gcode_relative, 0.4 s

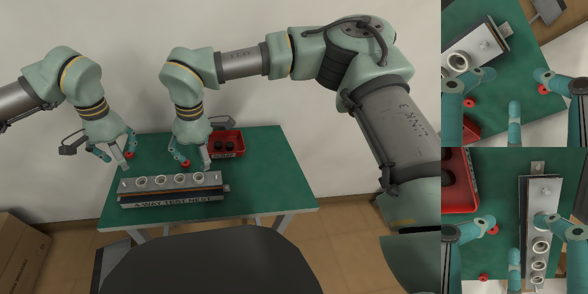R 457 8 100, 0 0 -100, -82 57 0, 58, tips 0 -37 146, 32 19 147, -32 18 147. L 485 212 101, 0 0 -100, 5 100 0, 57, tips 0 37 146, 32 -18 147, -32 -18 147. Base. Camera 106 -10 502, 68 -10 -72, -14 -99 0

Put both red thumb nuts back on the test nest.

T1 G91 G1 X12.9 Y10.3 Z-0.5 A-0.2 B0.1 C16.3 S57.8
T2 G91 G1 X32.3 Y8.8 Z0.3 A0.2 B0.1 C-0.2 S57.7
